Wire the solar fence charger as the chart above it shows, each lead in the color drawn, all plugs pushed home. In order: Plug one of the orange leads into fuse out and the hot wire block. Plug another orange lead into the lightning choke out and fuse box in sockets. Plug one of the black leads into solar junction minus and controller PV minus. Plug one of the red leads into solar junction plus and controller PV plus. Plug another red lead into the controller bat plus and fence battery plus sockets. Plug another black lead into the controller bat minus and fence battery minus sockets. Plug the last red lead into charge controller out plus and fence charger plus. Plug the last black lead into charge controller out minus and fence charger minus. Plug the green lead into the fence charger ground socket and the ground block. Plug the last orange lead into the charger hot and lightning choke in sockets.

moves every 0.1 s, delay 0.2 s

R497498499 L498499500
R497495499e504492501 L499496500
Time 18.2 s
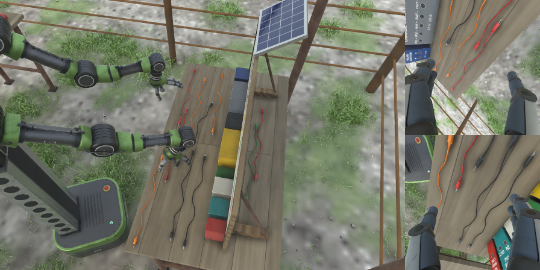C556 R467818414500600500595500530126t500425646i512574647m488574647e406732395 L455807527546588514416548474126t500575645i512426647m488426647e361745497

R497489499e504486501 L499490500e503488501
R497483500e504479501 L499483499e503481501
R497481500e504477501 L498482499e503480501
R497486499e504482501 L498487499e503484501
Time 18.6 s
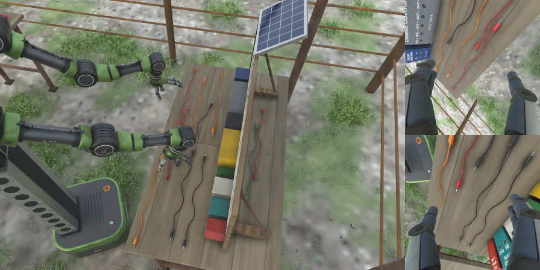C556 R467815414500600500595500530126t500425646i512574647m488574647e406729395 L455805527546588514416548474126t500575645i512426647m488426647e361742497

Re504489501
hold
hold
R498498500
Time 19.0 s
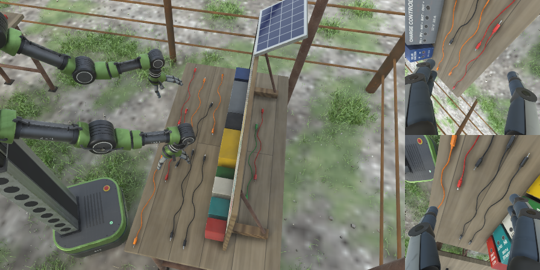C556 R467812414500600500595500530126t500425646i512574647m488574647e406726395 L455802527546588514416548474126t500575645i512426647m488426647e361739497

hold
hold
hold
hold
hold
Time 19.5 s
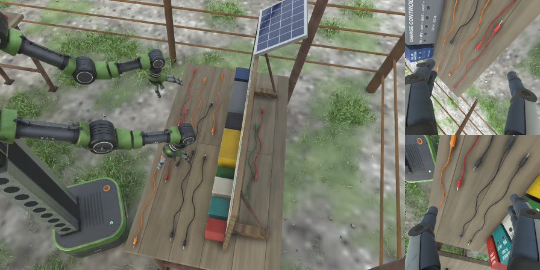C556 R467812414500600500595500530126t500425646i512574647m488574647e406726395 L455802527546588514416548474126t500575645i512426647m488426647e361739497

hold
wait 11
R497507503503500493500t500506500i500494500m500494500 L478503505501500500500t500494500i500506500m500506500
R495515506506500485500t500512500i500488500m500488500 L458509511502500501500t500488500i500512500m500512500
R488517507508500480500t500511500i500489500m500489500 L442513515503499501500t500488500i500512500m500512500
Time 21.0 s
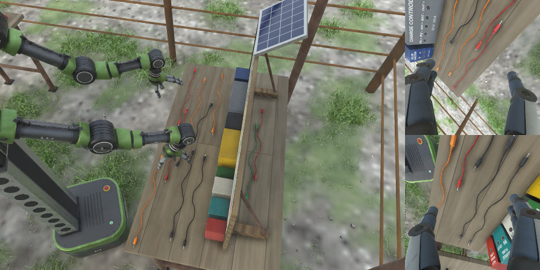C556 R467813415502600501595498530126t500426646i512572647m488572647e404728395 L454802527546588515416548474126t500574646i512427647m488427647e360740497

R483509506509500479500t500511499i500490499m500490499 L439513516504499501500t500489500i500511500m500511500
R476500504509499479500t500511499i500489499m500489499 L438513516504499501500t500489500i500511500m500511500
R471493503510499479500t500511500i500489500m500489500 L439514516504499501500t500489500i500511500m500511500
R462493506510499483500t500512500i500488500m500488500 L441515516504499501500t500489500i500511500m500511500
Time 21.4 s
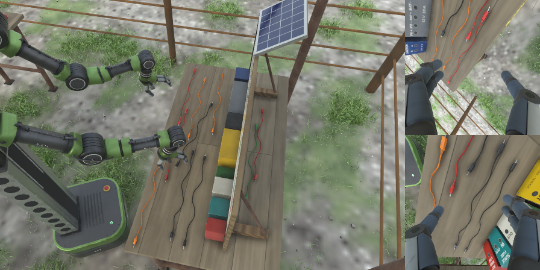C556 R464817417522597510593476529102t500440646i512559647m488559647e383748389 L436806531545588518416548475102t500560646i512441647m488441647e343752495

R453496510509499487500t500513496i500487496m500487496 L441515516504499501500t500489499i500511498m500511498
R445502515507499494500t500512493i500488493m500488493 L441515515503499502500t500489494i500511493m500511493
R441507519506499499500t500513485i500487485m500487485 L440514516503499503500t500488489i500512488m500512488
R439510521505499503500t500512487i500488487m500488487 L440514516502499505500t500488485i500512486m500512486
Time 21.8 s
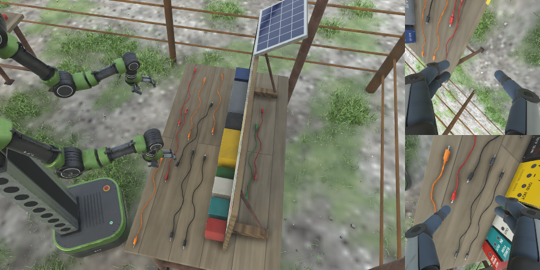C556 R451815420540589521586456526071t500455644i512543645m488543645e359760382 L415811537543587522416548476074t500547645i512455646m488455646e326760491

R439511522504499505500t500511491i500489491m500489491 L441514516501499507500t500489489i500511490m500511490
R439511522502500506500t500511497i500490497m500490497 L441514516500499508500t500489494i500511495m500511495
R440511522500500507500t500506499i500495499m500495499 L441514516500499509500t500490498i500510499m500510499
R439511522499500507500t500505500i500495500m500495500 L441514516500500509500t500494499i500505499m500505499
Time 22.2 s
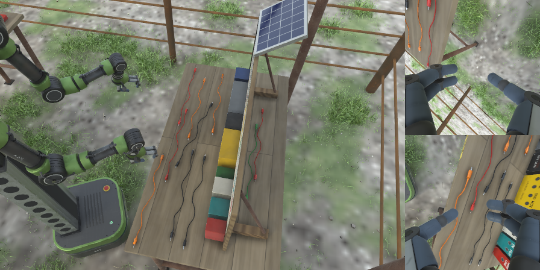C556 R429818427537589526587457524041t500470630i512528631m488528631e345763378 L394816542538589524413543476044t500532631i512470631m488470631e314762487

R439511522500499507500i500498500m500498500 L441514516500499509500t500494500i500505500m500505500
R439510521500500507500t500504498i500497499m500497499 L441513516500499508500t500496498i500503499m500503499
R441510520500500507500t500503500i500497500m500497500 L442513515500499508500t500497500i500503500m500503500
R449509517499500506500t500504498i500497499m500497499 L451511513500499507500t500496498i500503499m500503499
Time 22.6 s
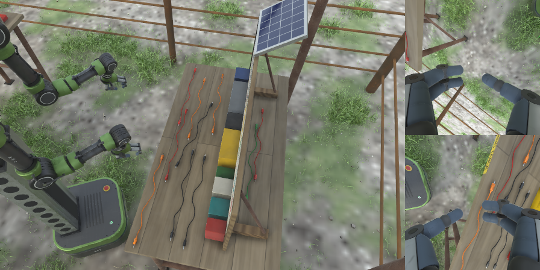C556 R405823435529592525590465525029t500477629i512523630m488523630e335764374 L370822548527593523409533475026t500522629i512479631m488479631e306764483

R461507514500499505500t500508496i500494498m500494498 L462509509500499506500t500501500i500500501m500500501
R476504509t500501500i500499500m500499500 L477505506t500501500
R487502504501500502500t500503499i500497499m500497499 L488503503500500503500t500501501i500499500m500499500
Rt500496503i500502502m500502502 L495500501t500500501
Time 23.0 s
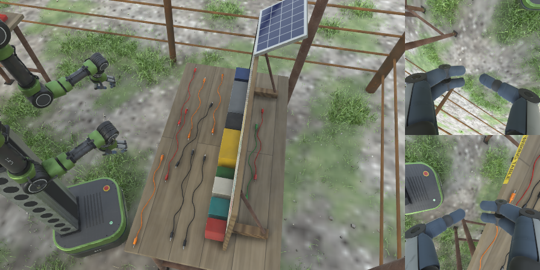C556 R391825440524594524592470525019t500483627i512518629m488518629e332764371 L357826552521595523407527474023t500520628i512480631m488480631e302764480

R498500499500500501500
hold
hold
hold
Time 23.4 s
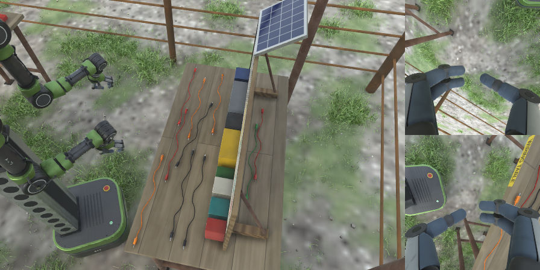C556 R389826441523594524593472525024t500479629i512520631m488520631e331764371 L355826552519595523407525474024t500521629i512480630m488480630e302764480

hold
hold
R499499499 L499499499
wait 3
L499499499 B502501499
B507505495
B515510490
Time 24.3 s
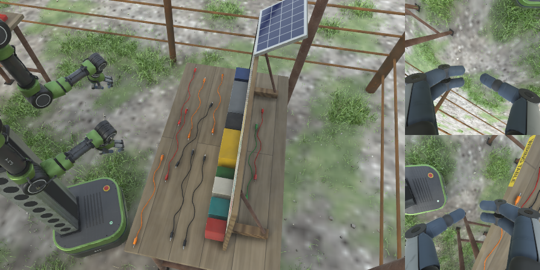C556 R389826440523594524593472525024t500479629i512520631m488520631e332764371 L355826552519595523407525475024t500521629i512480630m488480630e303764480

B524515485
B532520481
B538524476
B544528472
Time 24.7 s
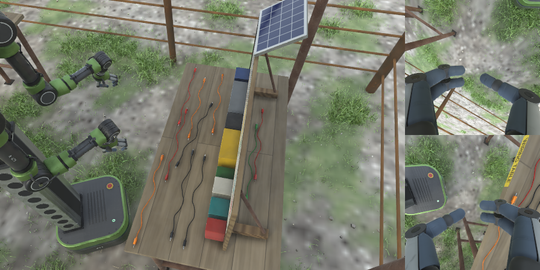C556 R396826444524594523593471521024t500479629i512520631m488520631e337764378 L367825558521595522406525478024t500521629i512480630m488480630e312764488

B550531468
B554533466
B557535464
B559536463
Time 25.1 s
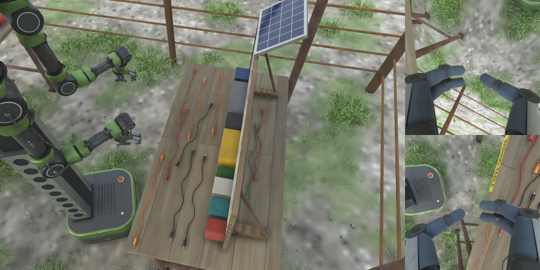C556 R415826454526594521595471512024t500479629i512520631m488520631e349764393 L396826570522595520404525487024t500521629i512480630m488480630e335764505

B560536462
B559536463
B557536464
B554534466
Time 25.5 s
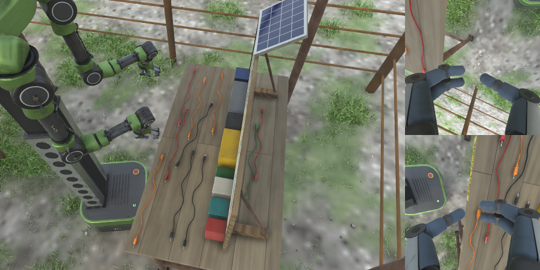C556 R439826463528595518596472502024t500479629i512520631m488520631e366764409 L433826580524596517403525498024t500521629i512480630m488480630e364764523

B550531468
B545528471
B539524475
B533520480
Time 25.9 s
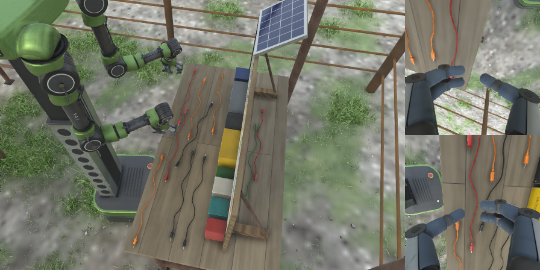C556 R459826469529595515596472493024t500479629i512520631m488520631e381764422 L465826586526596515403525507024t500521629i512480630m488480630e391764535

B525516484
B517511489
L497498499500500499500 B508505495
B505505498
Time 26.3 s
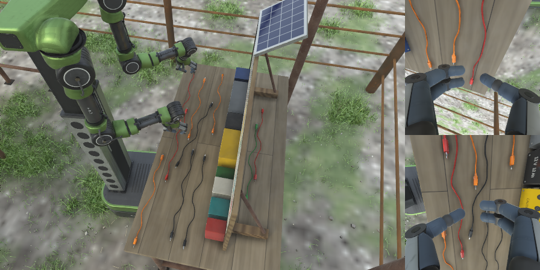C556 R471826471530595513595472488024t500479629i512520631m488520631e390764428 L482826587526596513404525512024t500521629i512480630m488480630e405764540

B509512496
B518523492
B526533488
B533541486
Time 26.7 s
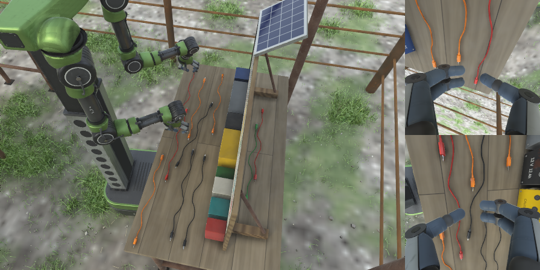C556 R475825474531594514595471486024t500479629i512520631m488520631e394764433 L488824590528595514404526514024t500521629i512480630m488480630e411764544

B538545484
B539547483
B537545484
B533540486
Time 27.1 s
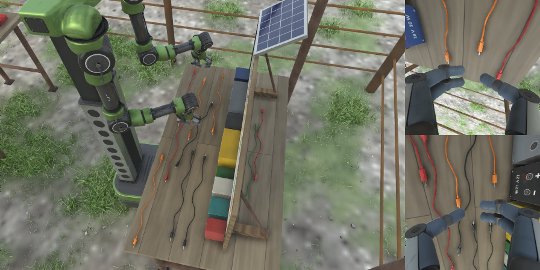C556 R494826489530595511594472481024t500479629i512520631m488520631e409764449 L513827604527595511405525518024t500521629i512480630m488480630e431764560

B526532489
B518522492
B509511496
hold
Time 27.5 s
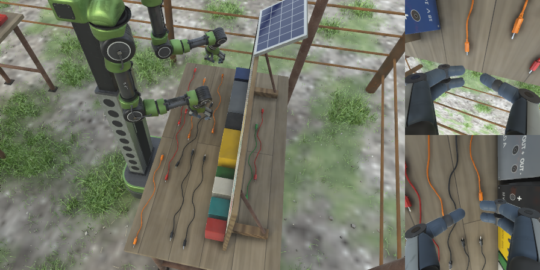C556 R505826497531595510594472479024t500479629i512520631m488520631e420764461 L528826611528595510406525521024t500521629i512480630m488480630e446764571

hold
hold
hold
R502500502
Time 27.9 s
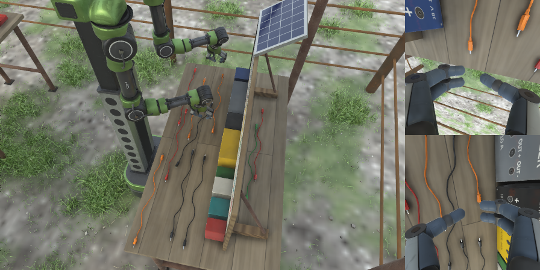C556 R504826496531594511593471478024t500479629i512520631m488520631e421764461 L526825610528595511406526521024t500521629i512480630m488480630e447764572

hold
hold
hold
hold
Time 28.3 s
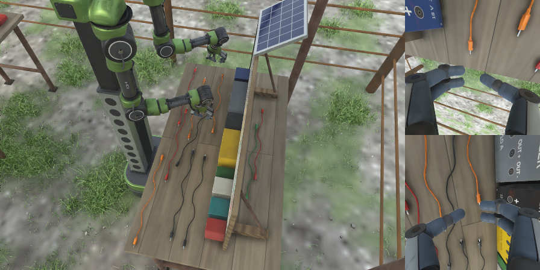C556 R505826496531595510594472479024t500479629i512520631m488520631e422764462 L528826611528595511406525521024t500521629i512480630m488480630e447764572

hold
hold
hold
R509516494497500506500 L508517495497500506500
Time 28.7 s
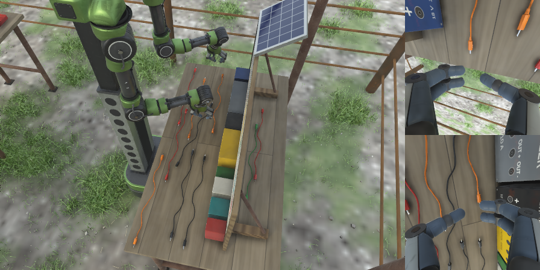C556 R505826496531594511593472479024t500479629i512520631m488520631e421764462 L527826611528595511406525521024t500521629i512480630m488480630e447764572

R516532489495500511500 L514532490494500511500
R519537487494500513500 L517537488494500513500
R517530489495500511500 L514530490495500511500
R510518493497500507500 L508518493497500507500
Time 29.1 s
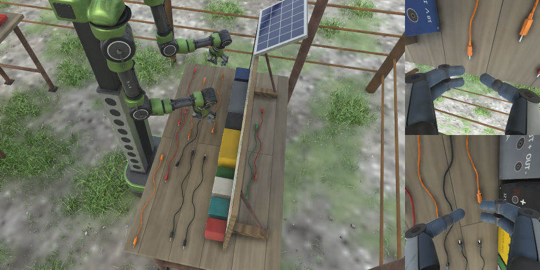C556 R510836493520598505596481480024t500479629i512520631m488520631e431764464 L532836608517598505403516520024t500521629i512480630m488480630e457763575

R503509495498500504500 L502509496498500504500
R498503498
hold
hold
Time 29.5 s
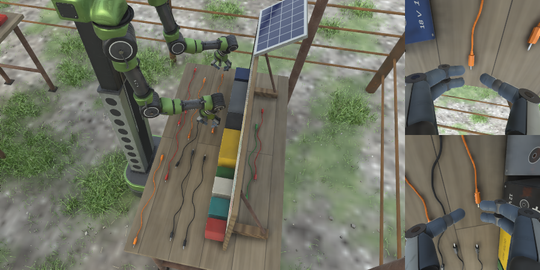C556 R512839492515599503597486480024t500479629i512520631m488520631e438763466 L533840607512599503403511520024t500521629i512480630m488480630e463762577

hold
hold
hold
R506511501499500503500 L502511496499499502500
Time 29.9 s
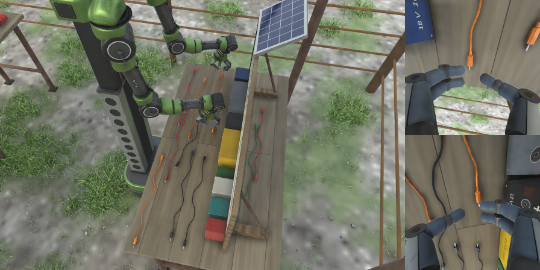C556 R512839492515599503597486480024t500479629i512520631m488520631e439763466 L533840607512599503403511520024t500521629i512480630m488480630e463762577

R512523503498499506500 L504523492498498505500
R517531504497499508500 L506531490497498506500
R517531504498499508500 L506531491497498506500
R511526503499499506500 L504526494
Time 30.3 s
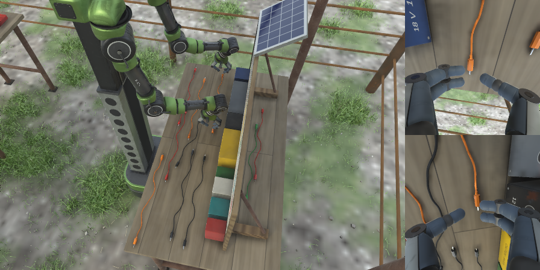C556 R516847493508600500598492481024t500479629i512520631m488520631e448761469 L535848604506600500402506518024t500521629i512480630m488480630e470760578

R505520501499499503500 L501520497499499502500
R499514500 L498514498
R497510499 L497509499
R497506499 L497505499
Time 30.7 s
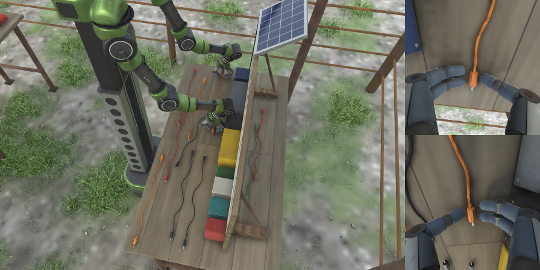C556 R518855493504600499598496482023t500480629i512520631m488520631e459757472 L536855603504600499401504516023t500520629i512480630m488480630e477758580

R499505499
Lt500503502
Rt500496503 Lt500504503
Rt500496504 Lt500505503
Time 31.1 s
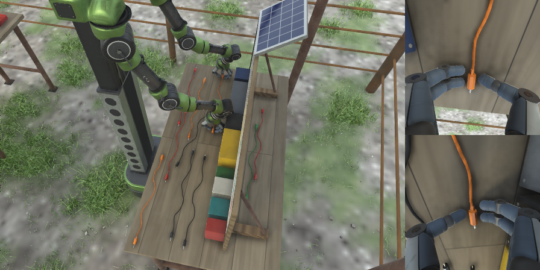C556 R518855494504600499598496483022t500481627i512520631m488520631e461756472 L535855603504600499401504517021t500518627i512480630m488480630e478757580

Rt500496504 Lt500505504
Rt500496505
Rt500500503i500496500m500496500 Lt500500503i500504500m500504500
Rt500502502i500495500m500495500 Lt500498502i500505500m500505500
Rt500503502i500495500m500495500 L499504499t500497502
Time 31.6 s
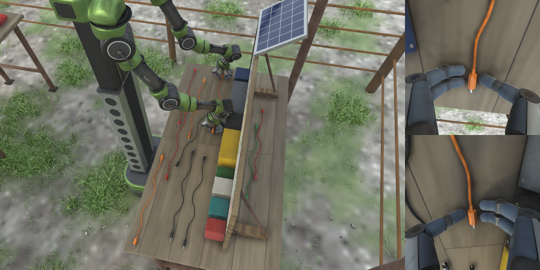C556 R518855494503600499598497483020t500481628i512518631m488518631e461756472 L535855603503600499401503517020t500519628i512481630m488481630e478757580

Rt500503502i500495500m500495500 Lt500497502i500505500m500505500
Rt500503502i500495500m500495500 Lt500497502i500505500m500505500
Rt500503502i500495500m500495500 Lt500498502
Rt500503502i500495500m500495500 Lt500497502i500505500m500505500
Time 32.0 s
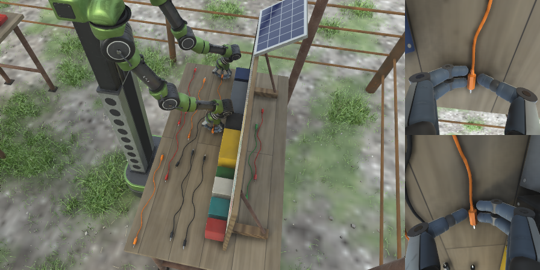C556 R518855494504600499598496483010t500485628i512512631m488513631e461756472 L535855603503600499401503516010t500514627i512487630m488487630e478757580

Rt500497502i500495500m500500499 Lt500503502i500505500m500499500
Rt500500501i500498499m500498499 Lt500502502i500500501m500501500
Rt500505498i500495497m500494497 Lt500497499i500503498m500504498
Rt500510495i500492495m500490495 Lt500492497i500505496m500508496
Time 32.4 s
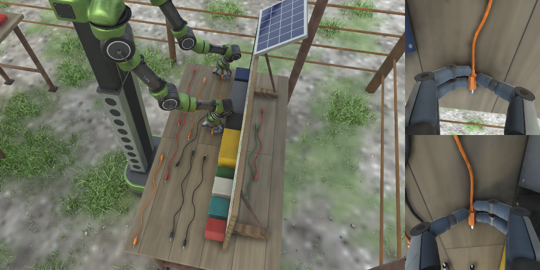C556 R518855493504600499598496483008t500485628i512509631m488512631e461756472 L535855603503600499401504516009t500515628i512490631m488487631e478757580

Rt500511495i500491495m500490495 Lt500489495i500508495m500510495
hold
hold
R499497499t500509496i500493496 L499494499t500492496m500508496
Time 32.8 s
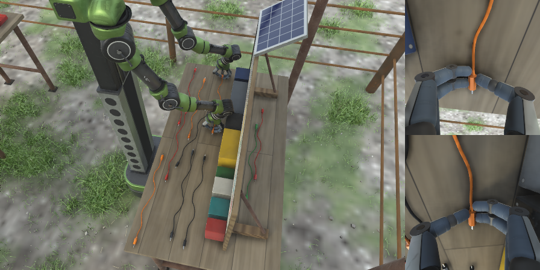C556 R518855493504600499598496483005t500487627i512509630m488511630e461756472 L536855603504600499401504516005t500512626i512490630m488489630e478757580

R499490500t500508496m500492496 L499486498500500499500i500507497
R499482501 L498473495501500496500t500493497i500506497
R499475503t500508496 L493464492502500493500
R497470505501500499500 L479461494503500492500m500508497
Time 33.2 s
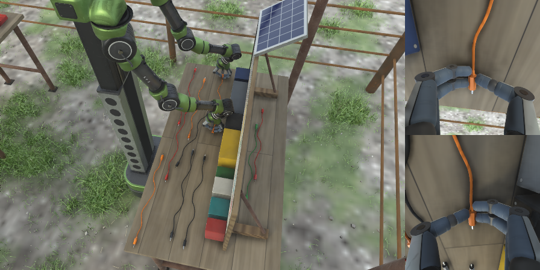C556 R519853494504600499598496482006t500487627i512509630m488511631e458757471 L536852603505600499401505516006t500512627i512490630m488489630e474759579

R496468507501500498500 L465463498504500492500
R491469507502500495500t500507497i500494497m500492496 L453469505504500493500
R486470507503500492500 L446474509504500494500m500508496
R479472505505500489500 L442478511504500495500
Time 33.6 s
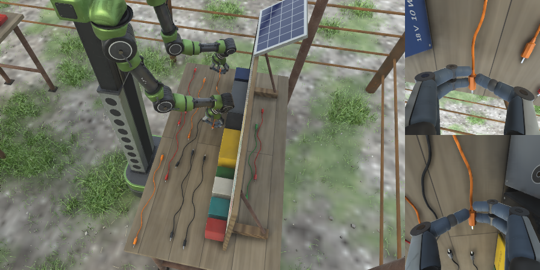C556 R518842496507600500598493482006t500487627i512509630m488511631e452760470 L527839602514599504402514517006t500512627i512490630m488489631e454763574

R476472504505500487500 L442479511504500496500
R478476503505500488500 L450482510504500496500
R482481502504500490500 L462486507504500497500
R489489502503500494500 L476491504
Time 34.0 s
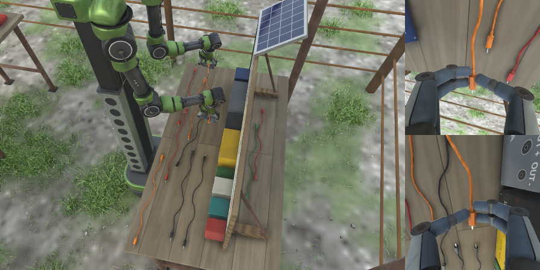C556 R510831498522597507596480482006t500487627i512509630m488511631e434763466 L506831606521597508403519518006t500512627i512490630m488489631e434763566

R495494501 L488496502
R498498501 L495499502
hold
hold
